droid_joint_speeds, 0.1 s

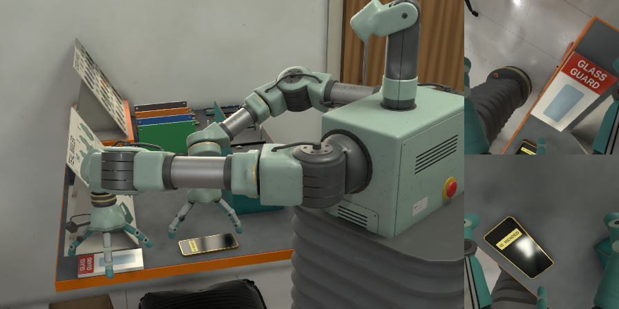R joints 92 -9 -117 70 -111 79 -27, 528 95 46, 15 -7 -99, -9 -99 6, 142, tips 0 -101 134, 88 51 134, -87 50 134. L joints 89 39 -114 66 -110 93 25, 556 369 39, -16 11 -98, 88 47 -9, 142, tips 0 109 127, 94 -55 129, -95 -55 129. Torso joints 418. Base. Camera -606 1013 887, 68 -61 -40, -68 -73 -3

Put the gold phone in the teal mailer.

[0.00, 0.00, 0.00, 0.00, 0.00, 0.00, 0.00, 0.00, 0.000, 0.000, 0.000, 0.000, 0.000, 0.000, 0.000, 0.000, 0.000, 0.00, 0.00, 0.00, 0.00, 0.00, 0.00, 0.00, 0.00, 0.000, 0.000, 0.000, 0.000, 0.000, 0.000, 0.000, 0.000, 0.000, 0.000, 0.000, 0.000, 0.00]
